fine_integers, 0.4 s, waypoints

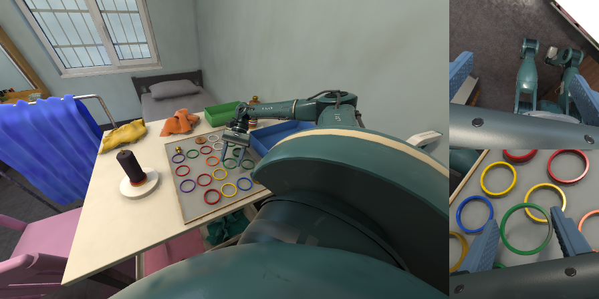R 341 -404 61, -20 67 -71, 96 29 0, 59. L 350 225 344, 0 0 -100, 0 -100 0, 110. Base. Head -50 41. Camera 83 -64 490, 49 -58 -65, -76 -65 0
34115,-40367,6135,-14591,-19723,-5975,5877,35025,22494,34353,31415,2,6,11000,0,0,0,-8675,7111

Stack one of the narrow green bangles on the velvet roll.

42518,-29923,13069,-18842,-16736,-7850,4998,35065,22488,34336,31415,1,0,11000,-3,20,0,-8665,7106
